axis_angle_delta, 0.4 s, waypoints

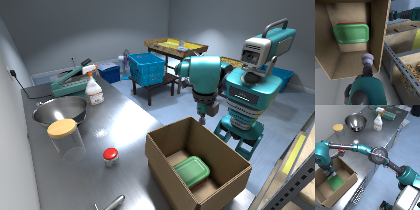R 488 27 269, -13 4 -99, -99 -5 13, 40. Camera 845 216 583, -54 -63 -55, -76 64 1

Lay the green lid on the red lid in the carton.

position: -0.5 -0.2 1.5; rotation: 0.49 0.87 -0.11 1.1
